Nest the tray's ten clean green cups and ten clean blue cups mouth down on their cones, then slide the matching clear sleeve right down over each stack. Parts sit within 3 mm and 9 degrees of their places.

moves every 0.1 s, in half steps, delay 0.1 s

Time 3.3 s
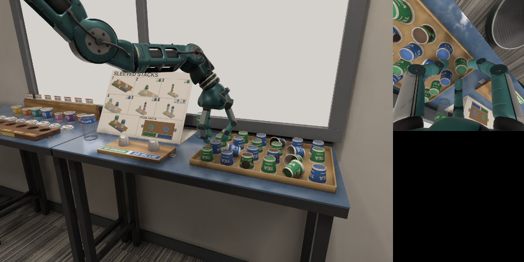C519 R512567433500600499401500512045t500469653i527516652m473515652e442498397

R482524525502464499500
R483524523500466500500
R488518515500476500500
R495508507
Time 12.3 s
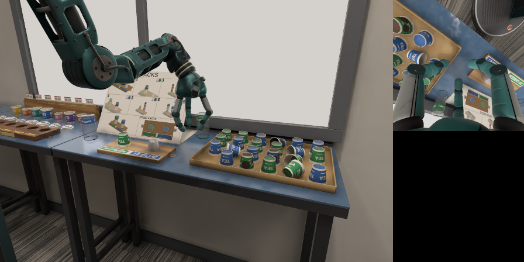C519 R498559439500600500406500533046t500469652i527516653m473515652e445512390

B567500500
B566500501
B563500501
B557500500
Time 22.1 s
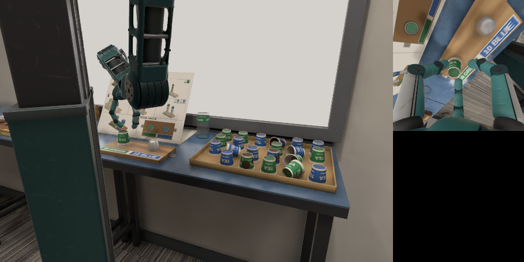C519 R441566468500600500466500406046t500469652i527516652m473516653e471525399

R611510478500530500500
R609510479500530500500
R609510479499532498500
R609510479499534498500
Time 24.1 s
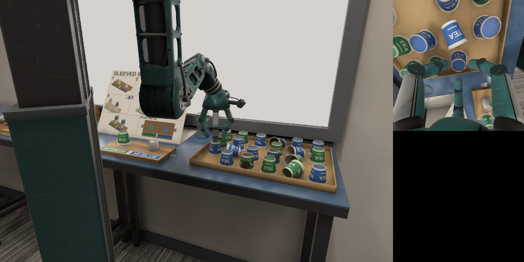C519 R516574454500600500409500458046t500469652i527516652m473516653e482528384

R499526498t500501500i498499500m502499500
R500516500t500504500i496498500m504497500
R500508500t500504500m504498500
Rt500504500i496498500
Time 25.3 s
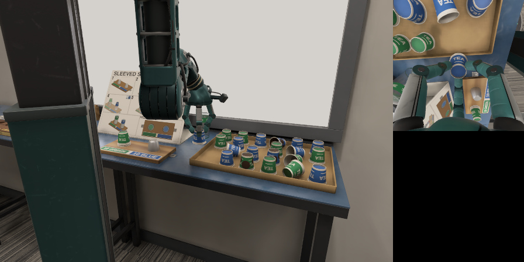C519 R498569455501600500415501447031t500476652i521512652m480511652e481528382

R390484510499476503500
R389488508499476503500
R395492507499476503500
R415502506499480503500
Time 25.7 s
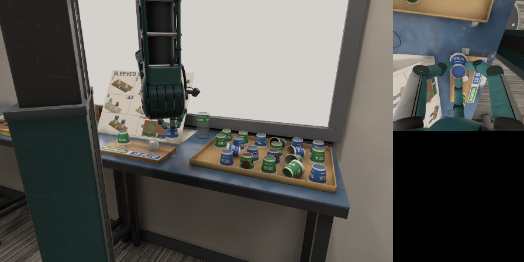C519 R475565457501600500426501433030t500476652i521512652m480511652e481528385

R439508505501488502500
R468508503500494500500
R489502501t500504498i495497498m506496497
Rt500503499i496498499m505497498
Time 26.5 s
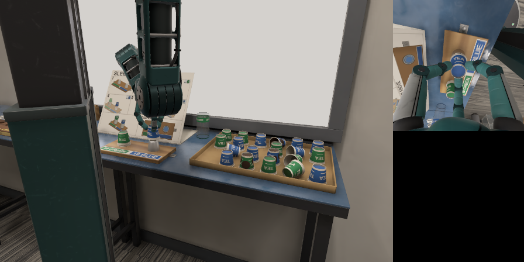C519 R461566458500600500434500425030t500476652i521512652m480511652e479527389

R499534498503500505500
R501540497
R500536500
R500530500
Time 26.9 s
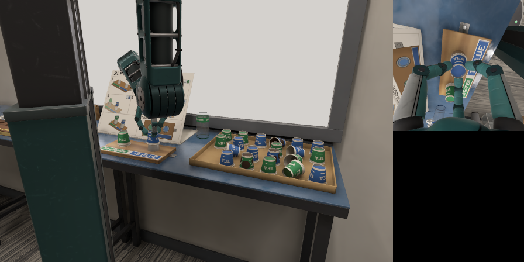C519 R461572458498600501434499425030t500476652i521512652m480511652e480527386

R500520500t500502499i497498499m504498498
R500510500t500501500i499499500m501499500
R500504500t500499500i501500500m499500500
Rt500499500i501501500m499501500
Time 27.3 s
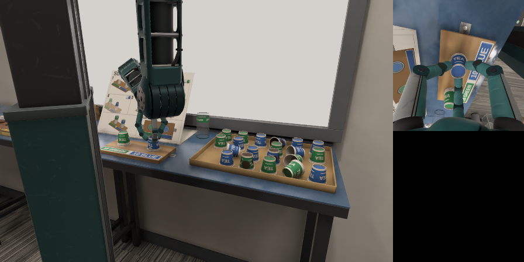C519 R460576458498600501434499425031t500476652i521512652m480512652e480528386

Rt500498500i502501500m498501500
Rt500497500i502501500m498501500
Rt500494500i505503500m494503500
hold
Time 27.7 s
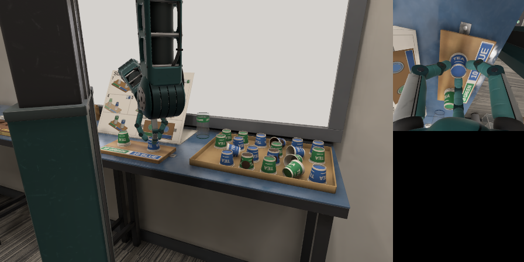C519 R461577458498600501434499425036t500474653i523513653m478513653e480528385

hold
R500478500
R505458502
R536464508500508500500
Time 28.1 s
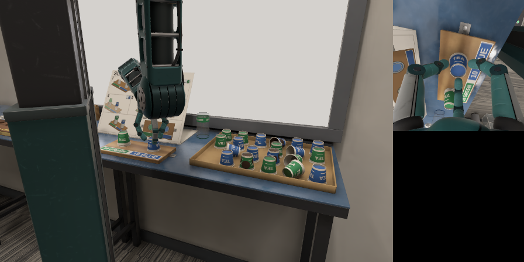C519 R461575457498600501434499425046t500469653i527516653m473516653e480528386

R573482514499516498500
R595494518499520498500
R606498521499522498500
R609500522501522497500
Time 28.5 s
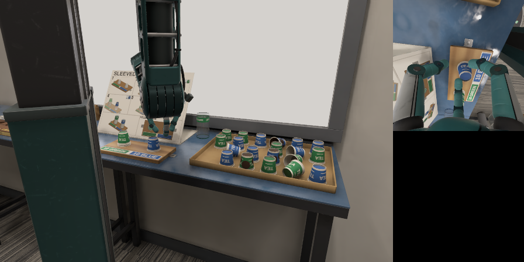C519 R474570460498600501427499432046t500469653i527516653m473516653e480528386

R609500522501520497500
R608500520499520498500
R609500522498520496500
R606504521500518496500
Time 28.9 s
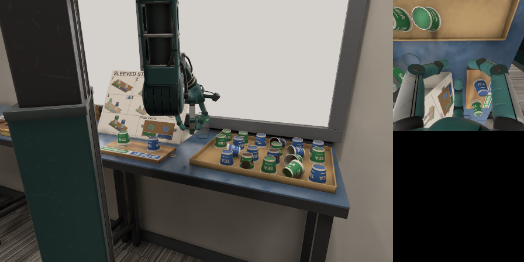C519 R497570465498600501417499444046t500469653i527516653m473516653e481527390

R601506521500516496500
R581512516499512498500
R554516512499508498500
R526510507501504497500
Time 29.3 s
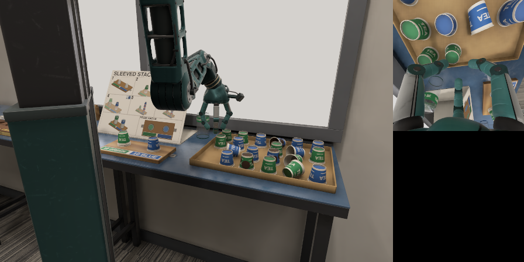C519 R518571469499600500411499455046t500469653i527516653m473516653e486526399

hold
R500500500
hold
R500504500
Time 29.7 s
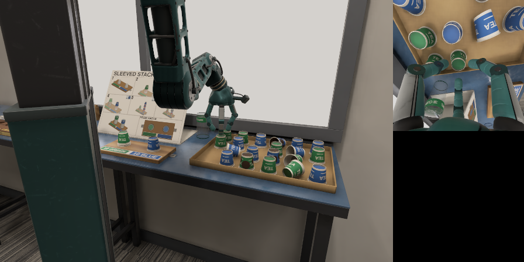C519 R522573470500600500410500456046t500469653i527516653m473516653e486526400

R499516498
R499528498t500502500i498499500m502499500
R499530498t500504499i495497498m505497498
R500524500t500502500i498499500m502499500
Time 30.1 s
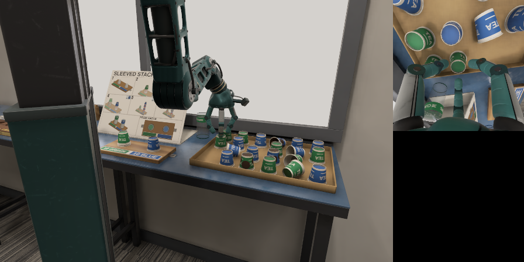C519 R522576470500600500410500456046t500469652i527516653m473516653e486526399

R500516500t500505500i496498500m504498500
Rm503498501
R500504500t500505500i496498500m504498500
R497498499t500505500i496498500m504498500
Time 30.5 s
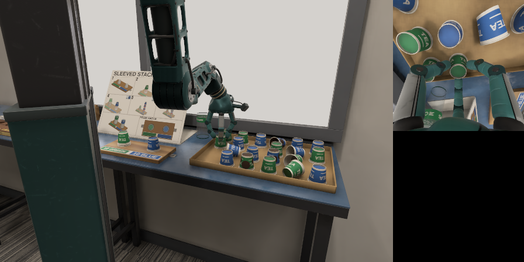C519 R522580470500600500410500456038t500473652i524514652m477514652e486526399

R488480499500498500500t500501499i498499499m503498499
R476460501500494500500t500504498i494496497m507496497
R446452501500484500500t500504498i493496497
R417456501500476500500t500506498m508496497
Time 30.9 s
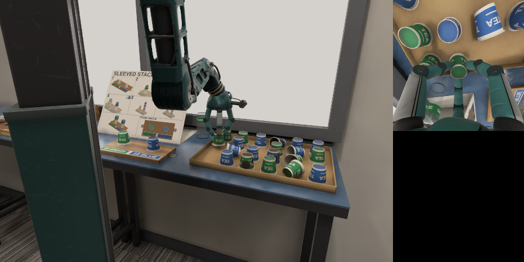C519 R519575470500600500411500454033t500476652i522512652m479512653e485526398

R396468500500472500500
R390480501498470501500
R390484501498470501500
R390486501499470503500
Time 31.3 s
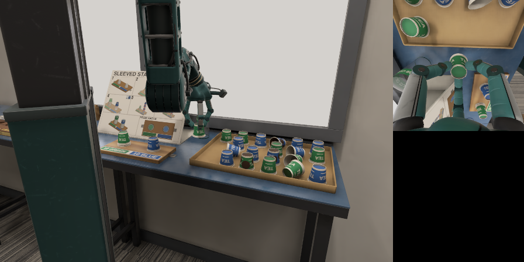C519 R498568470501600500422501438031t500476652i521512652m480512652e482527395

R390488501499468503500
R390486501499468503500
R390486501501468502500
R388486502500470500500
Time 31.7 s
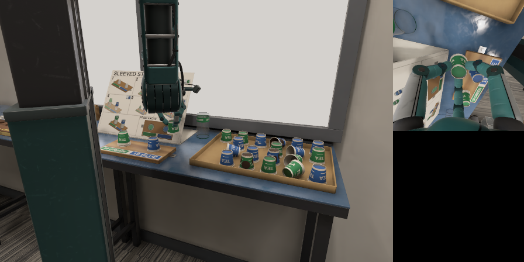C519 R475565470501600500438501421031t500477652i521512652m480512652e478527395

R388486502498470501500
R388486502499470503500
R391488503499470503500
R395492503499472503500
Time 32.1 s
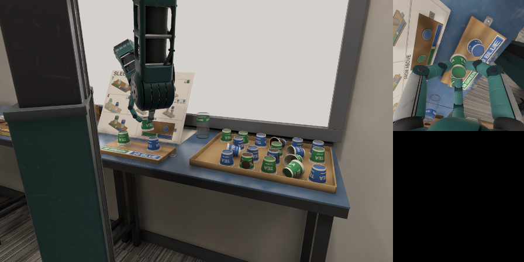C519 R451562470501600500458501409030t500477652i521512652m480511652e473526399

R415502502501478502500
R441510499501486502500
R470508500
hold
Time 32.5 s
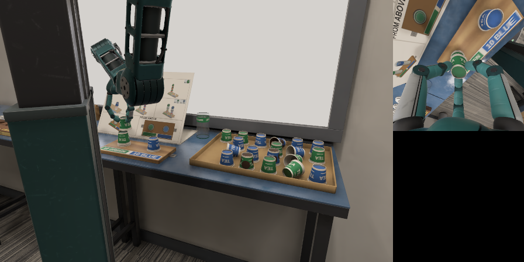C519 R432562470501600501473501404030t500477652i521512652m480511652e466524403

hold
hold
R498518501
R498538501
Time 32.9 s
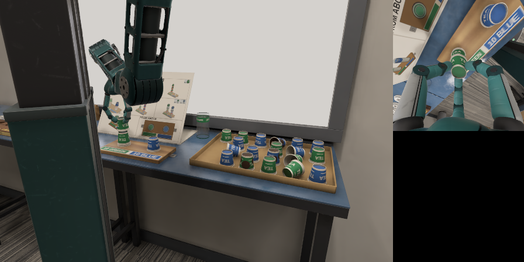C519 R431562470500600501474500403030t500477652i520512652m480511652e465524403

R499546498
R501542497
R502532499
R500522500t500503499i496497498m504497498
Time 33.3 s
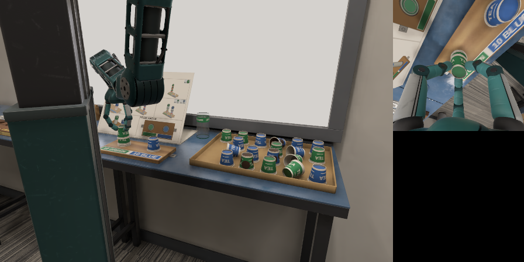C519 R431571470500600500474500404030t500477652i520512652m480511652e466524402

R500514500t500501499i498499499m502499499
Rt500499500i500500499m500500499
R500502500t500499500i501500500m499500500
Rt500499500i501501500m499501500
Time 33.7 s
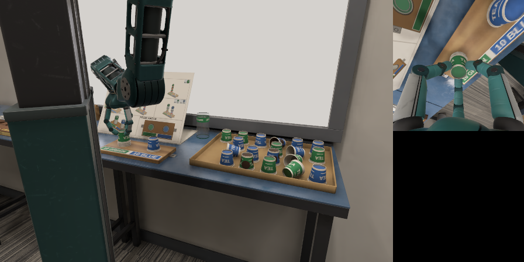C519 R431574470500600500474500404033t500476652i522512652m479512652e467524402

Rt500498500i502501500m498501500
Rt500495500i505503500m495503500
Rt500495500
hold
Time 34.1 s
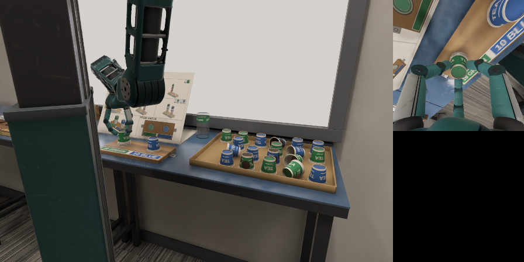C519 R431574470500600501474500404038t500473652i524514652m477513652e467524402

Rt500498500
R500484500
R500462500
R520454492500506500500
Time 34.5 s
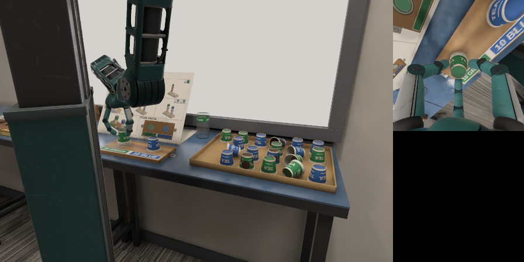C519 R431573470500600501474501403046t500469652i527516652m473515652e467524402

R548460479499516498500
R574476468499526498500
R591492462500532500500
R596504459500534500500
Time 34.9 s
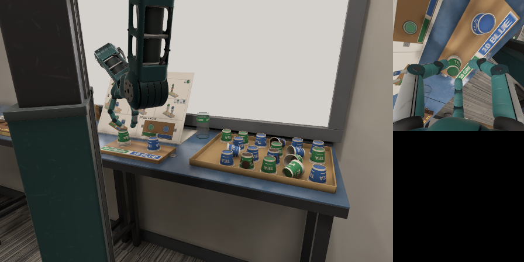C519 R440565467500600501463501407046t500469652i527516652m473515652e470526398

R596508459499536498500
R592508461499536498500
R591508462499536498500
R587510464499536498500
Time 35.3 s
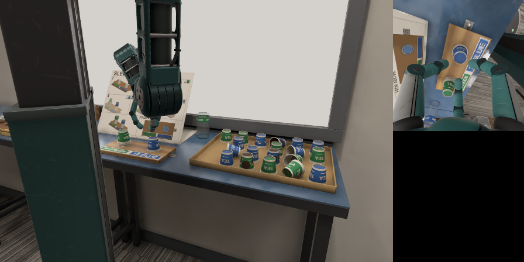C519 R461566458500600501440501420046t500469652i527516652m473515652e479527387

R583508465500536500500
R581508465500536500500
R579508465499536498500
R578508468499536498500
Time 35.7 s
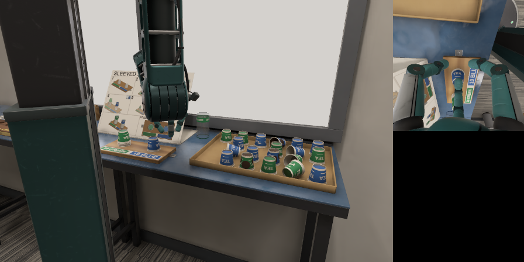C519 R479568450499600501421500439046t500469652i527516652m473515652e483527378

R576506469499536498500
R574506468499536498500
R574506468499536498500
R575506470499536498500
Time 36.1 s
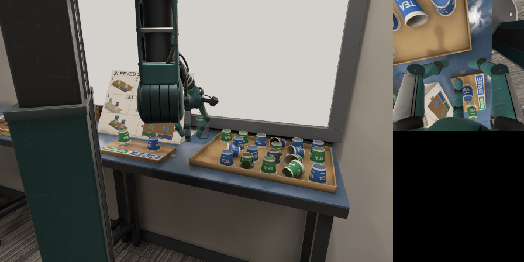C519 R496569443499600500407499463046t500469652i527516652m473515652e482527372

R573506471499536498500
R572508469499536498500
R572508469499536498500
R565510473499532498500
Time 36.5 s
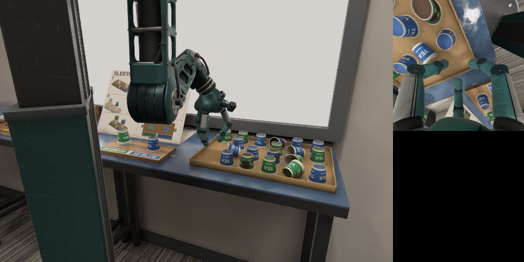C519 R512571436499600500401499490046t500469652i527516652m473515652e478527372

R552510479499524498500
R534508487499514498500
R513504495499506498500
hold
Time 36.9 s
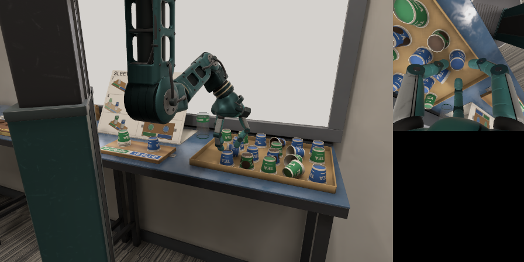C519 R523573431499600500400499508046t500469652i527516652m473515652e477527375

hold
R498514501
R498528501t500502500i498499500m501499500
R498530501i497498499m503498499
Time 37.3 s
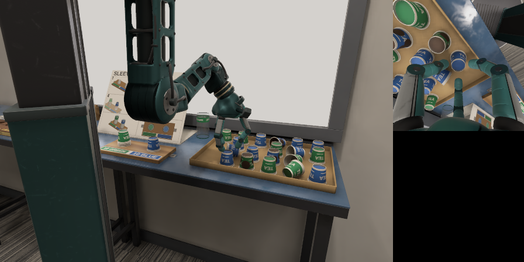C519 R523574431500600500400500509046t500469652i527516652m473515652e477527375

R500524500t500504499i495497499m506497498
R500516500t500503500i497499500m503498500
Rt500504501i498499501m503499501
R500502500t500503501i498499501m502499501
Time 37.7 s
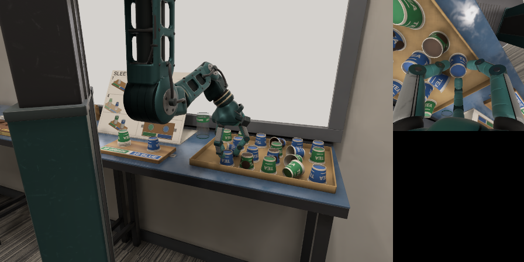C519 R523579431500600500400500509037t500472652i523514651m477513651e477527374

R498500501502498499500t500504500i497498500m503498500
R483494507500492500500t500504500i496498500m504498500
R464484514500484500500t500502499i498499499m502499499
R449476522500474500500t500505498i494497497m506497497
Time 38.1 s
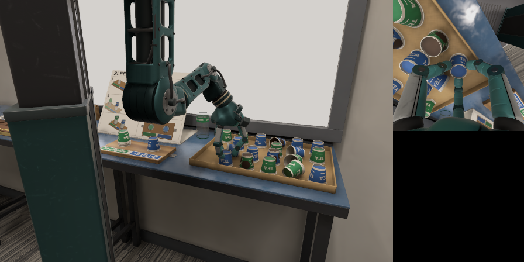C519 R521579432500600500400500506033t500475653i522513653m479512653e477527373

R435474527500468500500i493496497m507496497
R432476529500466500500t500505498
R433478528501466502500t500505498
R432478529501464502500
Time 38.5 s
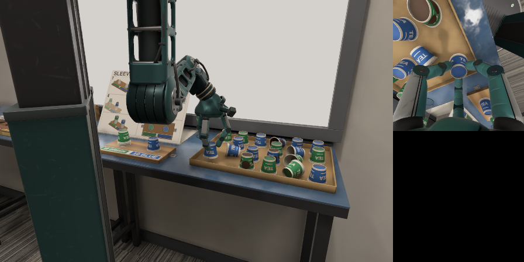C519 R509574437501600500401501485031t500476652i521512652m480512652e479527371

R432478529499464503500
R432476529499466503500
R430476530501466502500
R429476533501464502500
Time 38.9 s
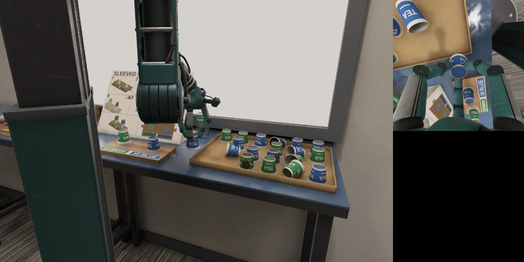C519 R494569443501600500409501459031t500476652i521512652m480512652e482527372

R430476530499466503500
R428474531499466503500
R426476532500466500500
R425482533500466500500
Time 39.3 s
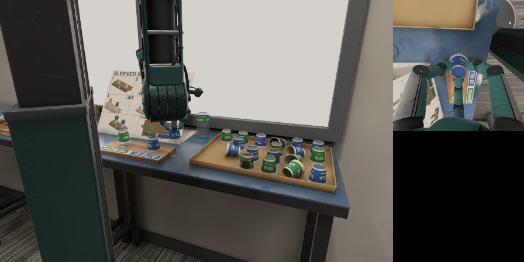C519 R478563450500600500422500437030t500476652i521512652m480511652e482527379

R426490532499468503500
R441506526499474503500
R461520516501482502500
R481516507
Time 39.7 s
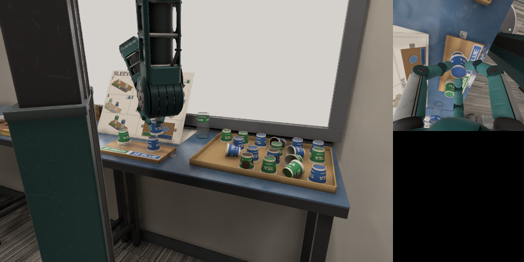C519 R463562457501600500439500421030t500476652i521512652m480511652e479527387

hold
hold
hold
R500500500
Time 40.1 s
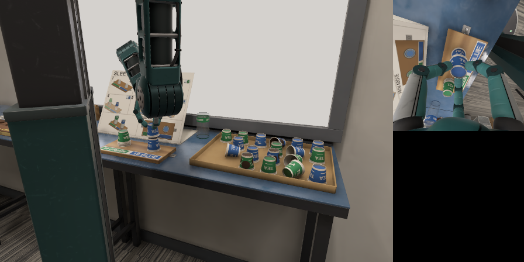C519 R461564458500600500442500419030t500476652i520512652m480511652e479527388

R500510500
R500528500
R498540501
R500544500
